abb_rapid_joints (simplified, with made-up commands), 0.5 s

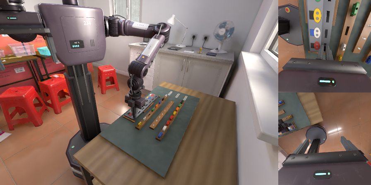R joints -9 138 37 123 -74 49 151, 373 -240 423, 0 0 -100, 0 -100 0, 110. L joints 88 33 -120 106 -60 -10 86, 396 133 46, 0 0 -100, 97 26 -1, 6. Torso joints 732. Base. Camera 841 -242 536, -64 58 -50, 66 75 3
T_ROB_R: MoveAbsJ [-9.2,138.0,36.7,123.4,-73.8,49.3,151.2], v10, fine, tool0;
T_ROB_R: g_MoveTo 110.0;
T_ROB_L: MoveAbsJ [87.6,33.3,-119.7,106.2,-60.3,-10.1,85.8], v10, fine, tool0;
T_ROB_L: g_MoveTo 6.1;
Set_torso [732.0];
Set_base [0.0,0.0,0.0];

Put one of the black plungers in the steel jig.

T_ROB_L: MoveAbsJ [87.3,33.1,-119.8,106.0,-60.1,-10.6,85.7], v10, fine, tool0;
T_ROB_L: g_MoveTo 14.1;
Set_base [-0.1,0.1,0.0];
